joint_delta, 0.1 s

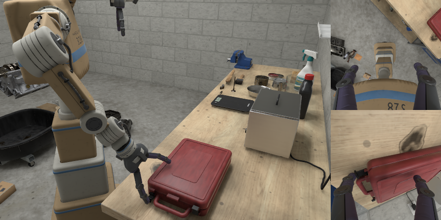R joints -1 91 -63 96 8 -11 49, 297 -600 52, 56 -9 -82, 66 65 38, 126, tips 0 -77 145, 0 74 147. L joints 154 -15 -114 85 -44 65 -66, 282 -34 445, 0 0 -100, 0 -100 0, 126, tips 0 75 146, 0 -74 147. Torso joints 690. Camera 149 -1197 609, 25 86 -44, 96 -29 -1

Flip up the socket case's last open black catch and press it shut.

R514503515519456470496500t500502501 L500501500501500500500500
